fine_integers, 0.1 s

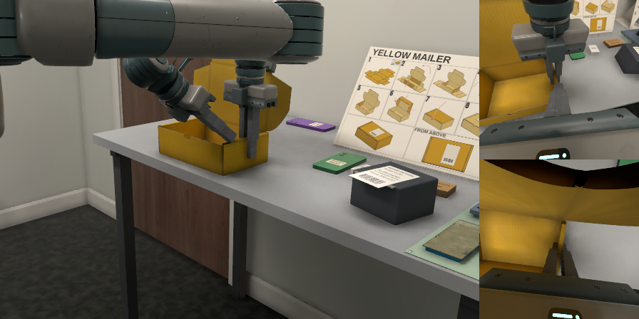R 673 -116 41, 0 0 -100, 2 -100 0, 10. L 606 -117 93, 74 -17 -65, -12 -99 12, 0. Base. Camera -174 -915 403, 68 66 -31, 70 -71 2
67292,-11556,4061,-31413,-276,-62,952,60612,-11660,9341,27220,-894,12239,0,0,0,0

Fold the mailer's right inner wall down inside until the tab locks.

67207,-11431,3199,-31398,-288,7,809,60490,-11411,7104,27401,-911,11940,2,-7,-1,-2
